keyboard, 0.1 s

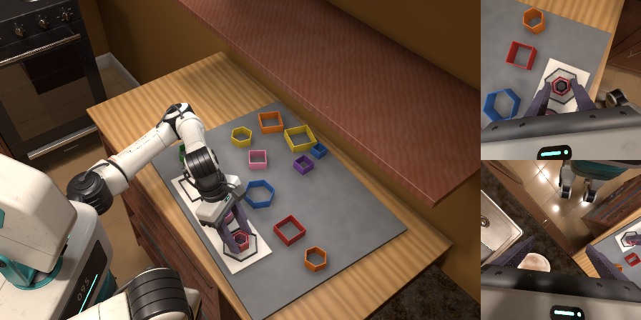R -94 738 207, 0 100 0, 21 0 98, 128. L -5 965 580, 32 93 -17, -48 0 -88, 51. Base. Camera 1911, 0 75 66, 100 0 0

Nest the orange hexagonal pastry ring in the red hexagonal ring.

L> d1 r11 z10
